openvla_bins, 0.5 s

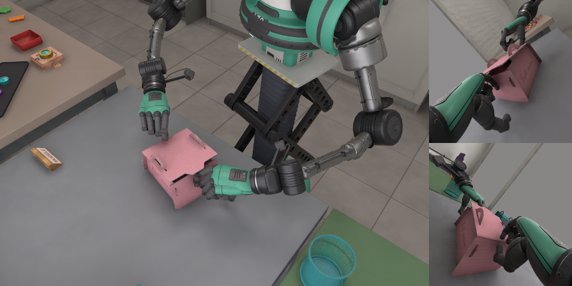R -131 -4 921, 9 98 19, 12 18 -98, 5, tips 18 33 106, 18 62 108, 6 43 75, -10 40 66, -22 39 60. L -10 120 873, -46 53 71, 87 44 23, 42, tips 15 -8 118, 15 -85 118, 6 -44 74, -10 -40 66, -22 -39 60. Base. Camera 762, 0 -68 -73

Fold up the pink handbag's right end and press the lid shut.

137 113 88 128 132 131 9 128 128 128 128 130 127 128 128 128 128 128 128 128 128 128 158 128 84 128 120 128 172 129 141 133 128 116 133 128 128 128 128 128 128 128 128 128 128 128 128
